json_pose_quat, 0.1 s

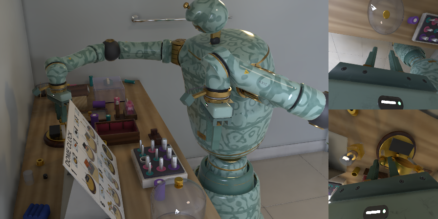R 647 -301 869, 0 0 -100, 26 -97 0, 26. L 428 381 1035, 1 0 -100, -35 -94 0, 34. Base. Camera 961 998 1493, -48 -77 -42, -85 52 1
{"right": {"position": [0.647, -0.301, 0.869], "rotation": [0.002, 0.992, 0.129, 0.000], "gripper": 0.026}, "left": {"position": [0.428, 0.381, 1.035], "rotation": [0.000, -0.984, 0.176, -0.005], "gripper": 0.034}, "base": [0.000, 0.000, 0.000]}

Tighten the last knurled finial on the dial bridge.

{"right": {"position": [0.647, -0.300, 0.869], "rotation": [0.002, 0.925, 0.381, 0.000]}}
